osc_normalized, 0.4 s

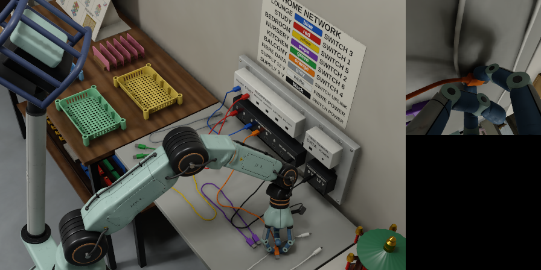R 477 -239 12, -27 -37 -89, -52 -73 45, 20, tips 0 29 103, 12 2 144, -13 2 144. Base. Camera -269 -919 1465, 40 59 -70, 83 -56 1

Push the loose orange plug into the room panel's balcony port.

[0.000, 0.002, -0.003, -0.003, 0.002, -0.003, 0.78, 0.000, 0.000, 0.000, -0.001, 0.009, 0.003, 0.006, 0.017, 0.005, 0.000, 0.000, 0.000]
